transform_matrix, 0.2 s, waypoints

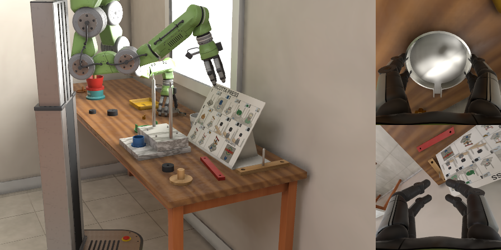R 564 -200 1134, 34 0 -94, 11 99 4, 29, tips 18 -23 146, 18 22 147, -18 22 146, -18 -23 147. L 343 610 780, 0 0 -100, 39 92 0, 120, tips 19 68 148, 18 -68 147, -18 -68 147, -18 67 147. Base. Camera 429 -2093 1540, 1 95 -30, 100 -1 0
right matrix: -0.934 0.109 0.339 0.564 0.115 0.993 0.000 -0.200 -0.337 0.039 -0.941 1.134; gripper: 0.029; thumb: 0.018 -0.023 0.146; index: 0.018 0.022 0.147; middle: -0.018 0.022 0.146; ring: -0.018 -0.023 0.147
left matrix: -0.921 0.389 -0.001 0.343 0.389 0.921 -0.002 0.610 0.000 -0.002 -1.000 0.780; gripper: 0.120; thumb: 0.019 0.068 0.148; index: 0.018 -0.068 0.147; middle: -0.018 -0.068 0.147; ring: -0.018 0.067 0.147
base: 0.000 0.000 0.000

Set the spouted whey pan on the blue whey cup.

right matrix: -0.934 0.109 0.339 0.564 0.116 0.993 0.000 -0.200 -0.337 0.039 -0.941 1.134; thumb: 0.018 -0.022 0.146; index: 0.018 0.023 0.147; middle: -0.018 0.023 0.147
left matrix: -0.921 0.389 -0.001 0.344 0.389 0.921 -0.002 0.610 0.000 -0.003 -1.000 0.802; gripper: 0.105; thumb: 0.019 0.042 0.151; index: 0.018 -0.030 0.151; middle: -0.018 -0.029 0.151; ring: -0.018 0.028 0.150
